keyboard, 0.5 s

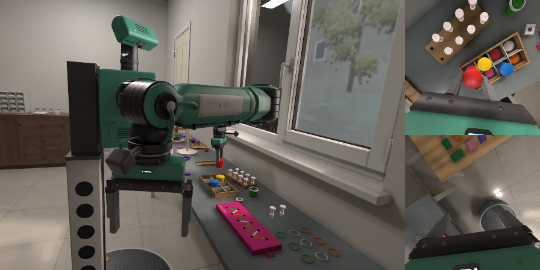R -77 231 352, 1 100 0, -100 1 0, 110. L 115 359 1202, 7 100 -2, -38 1 -92, 46. Base. Camera 494, 1 19 98, 100 -6 0

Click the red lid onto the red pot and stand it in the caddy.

L> d23 f18 s87 e2 x12
